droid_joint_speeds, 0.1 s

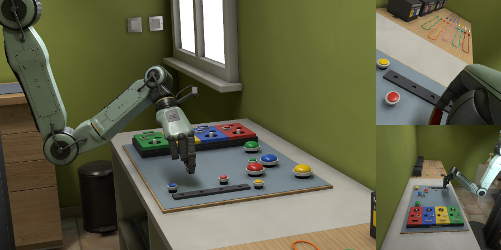R joints -10 6 122 -39 -109 67, 534 -38 77, 14 4 -99, 29 -96 0, 23, tips 19 26 149, 20 84 150, 8 52 81, -13 49 72. Torso joints 611. Base. Camera 678 -1611 572, -9 97 -24, 100 8 -5

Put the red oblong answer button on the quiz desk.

[-0.45, 0.22, -0.08, -0.04, -0.13, -0.18, 0.93, 0.000, 0.000, 0.000, 0.000, 0.000, 0.000, 0.000, 0.000, -0.026, 0.000, 0.003, -0.019, 0.000, 0.000, 0.000, 0.00]
